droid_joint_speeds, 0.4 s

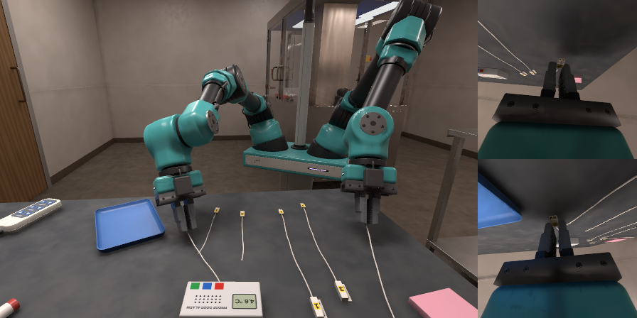R joints -12 71 42 1 49 -45, 885 -38 35, 30 40 -86, -80 60 0, 9. L joints 5 40 108 -95 21 92, 733 295 51, 49 10 -87, -22 98 -1, 9. Camera 1257 252 323, -86 -40 -31, -42 91 0

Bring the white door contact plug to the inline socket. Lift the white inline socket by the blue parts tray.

[0.00, -0.11, 0.00, 0.15, 0.10, -0.08, 1.00, -0.26, -0.12, -0.39, 1.62, 0.26, -0.99, 1.00]
